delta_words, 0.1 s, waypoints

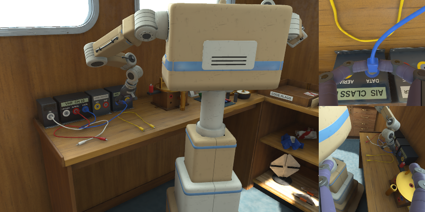R 313 111 1329, -82 44 -36, -44 -11 89, 126, tips 0 -74 146, 0 74 147. L -197 494 1361, -32 85 42, -80 -1 -60, 10, tips 0 15 129, 0 -12 130. Base. Camera 562, 1 35 94, 100 -2 0

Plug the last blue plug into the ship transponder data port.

R left 1 near 1 L left 9 down 13 away 12 tipaway 0 close 10t500481486i500529475 B500500500
